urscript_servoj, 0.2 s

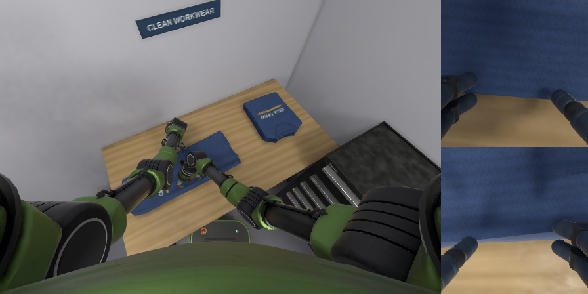R joints -44 17 57 42 -69 91, 379 170 60, -1 1 -100, 49 -87 -1, 74, tips 0 -46 145, 12 45 146, -12 45 147. L joints -1 27 41 -33 -91 -53, 557 273 57, 0 -1 -100, -50 87 -1, 73, tips 0 46 145, 12 -45 147, -12 -45 146. Torso joints 816. Base. Head 0 62. Camera 99 1 1003, 47 0 -88, 0 -100 0
servoj([-0.7761, 0.3023, 0.9965, 0.7407, -1.1982, 1.5891]) # right
rq_move(106) # right
set_thumb([0.000, -0.046, 0.145]) # right
set_index([0.012, 0.045, 0.146]) # right
set_middle([-0.012, 0.045, 0.147]) # right
servoj([-0.0157, 0.4787, 0.7160, -0.5779, -1.5942, -0.9277]) # left
rq_move(106) # left
set_thumb([0.000, 0.046, 0.145]) # left
set_index([0.012, -0.045, 0.147]) # left
set_middle([-0.012, -0.045, 0.146]) # left
set_torso([0.816])
set_base([0.000, 0.000, 0.0000])
set_head([0.0002, 1.0833])

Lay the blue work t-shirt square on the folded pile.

servoj([-0.7925, 0.3182, 0.9615, 0.7517, -1.1623, 1.5908]) # right
rq_move(105) # right
set_middle([-0.012, 0.044, 0.147]) # right
servoj([-0.0216, 0.4812, 0.7049, -0.5883, -1.5809, -0.9327]) # left
set_base([0.000, 0.000, -0.0005])
set_head([-0.0012, 1.0827])
